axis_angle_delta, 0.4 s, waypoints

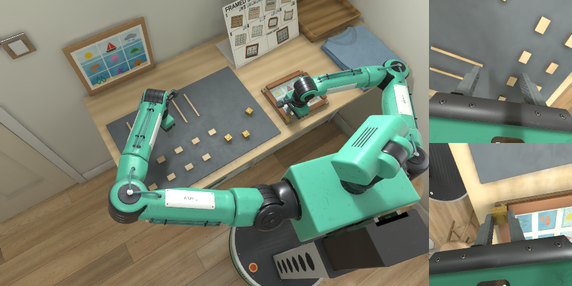R 453 -67 65, 1 0 -100, 98 22 1, 25. L 511 482 129, 0 -1 -100, -89 -45 1, 70. Base. Camera -68 481 1188, 39 -15 -91, -29 -96 3

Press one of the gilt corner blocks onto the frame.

right position: 0.1 0.0 -0.5; rotation: -0.93 -0.25 0.26 0.2; gripper: 1.5
left position: 0.0 0.1 -0.1
base: 0.0 0.0 0.0
